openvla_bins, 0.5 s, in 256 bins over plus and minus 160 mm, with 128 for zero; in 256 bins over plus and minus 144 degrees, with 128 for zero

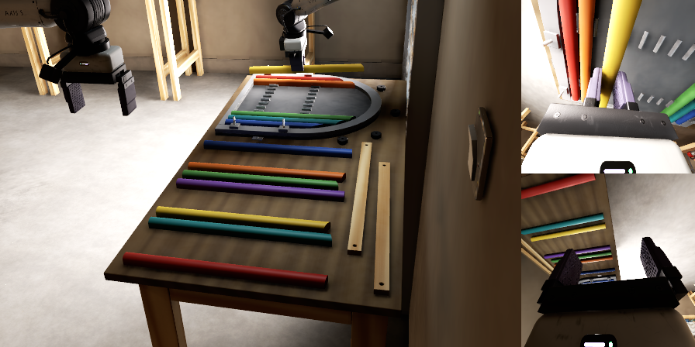R -288 -125 982, 6 86 51, -97 -7 23, 94. L 118 -341 1694, 14 78 61, -22 62 -75, 21. Base. Camera 669, -6 -86 -50

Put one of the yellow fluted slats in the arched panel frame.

128 128 128 128 128 128 255 134 154 164 128 128 128 1 128 128 128
